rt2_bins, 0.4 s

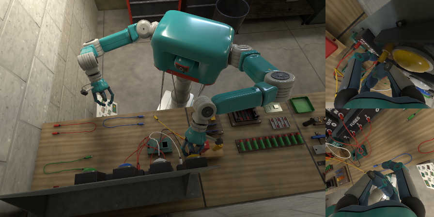R 517 -279 1107, 43 42 -80, -57 -56 -60, 0, tips 0 22 80, 15 0 123, 0 -8 98, -15 0 123. L 611 182 1160, 64 9 -77, 62 53 58, 0, tips 0 -22 80, 16 0 119, 0 8 98, -16 0 121. Base. Camera 765 112 1860, -39 -15 -91, -37 93 1

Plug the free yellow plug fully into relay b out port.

0 128 128 128 128 128 128 255 128 128 128 128 128 128 128 128 128 128 128 128 127 128 129 128 128 128 255 128 128 128 130 128 131 128 128 128 127 128 130 128 128 128
